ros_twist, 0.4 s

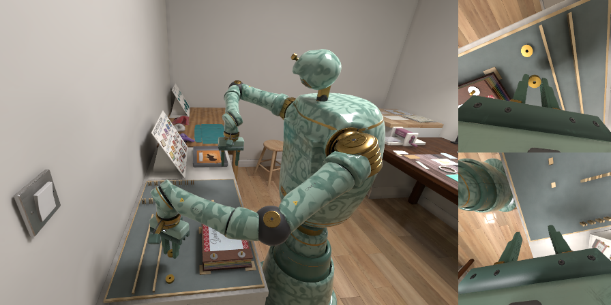R 358 -173 971, 1 0 -100, 100 1 1, 54. L 589 224 869, 0 1 -100, 84 -54 0, 24. Base. Camera 504 763 1462, -13 -90 -42, -99 13 5

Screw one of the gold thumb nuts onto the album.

right_twist: {linear: {x: 0.000, y: 0.000, z: 0.000}, angular: {x: 0.00, y: 0.00, z: 0.00}}
right_gripper: {position: 0.054}
left_twist: {linear: {x: -0.164, y: 0.027, z: 0.046}, angular: {x: 0.01, y: 0.01, z: 0.04}}
left_gripper: {position: 0.000}
cmd_vel: {linear: {x: 0.000, y: 0.000}, angular: {z: 0.000}}
